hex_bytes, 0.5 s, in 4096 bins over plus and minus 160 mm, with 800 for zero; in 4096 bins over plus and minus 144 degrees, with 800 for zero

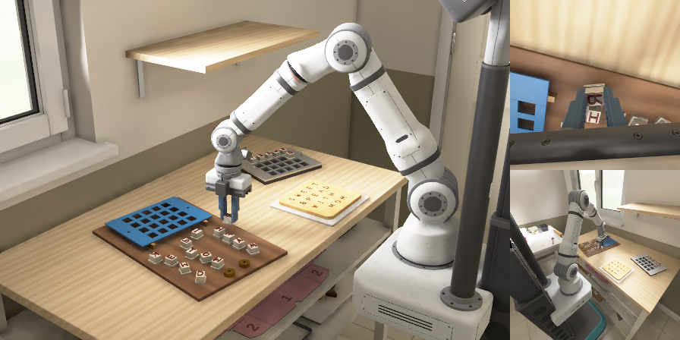R -70 784 1498, 0 100 0, 90 0 -43, 22. Base. Camera 834, 0 40 92, 100 0 0

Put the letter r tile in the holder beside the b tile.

BEB77F6E57F9800841FFF800800800
